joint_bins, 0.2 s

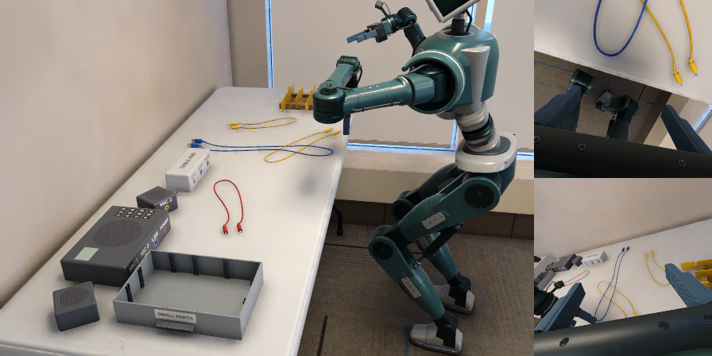R joints 36 53 -4 143 -110 68 36, 411 -155 1063, 72 63 -29, 59 -78 -24, 110. L joints 84 49 -82 132 -94 85 106, 338 119 848, 7 -17 -98, 38 -91 19, 110. Torso joints 270. Base. Camera -249 1730 1525, 44 -77 -46, -88 -47 -4

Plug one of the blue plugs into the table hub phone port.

126 128 128 129 127 127 128 255 136 125 121 130 112 149 143 255 129 128 128 128
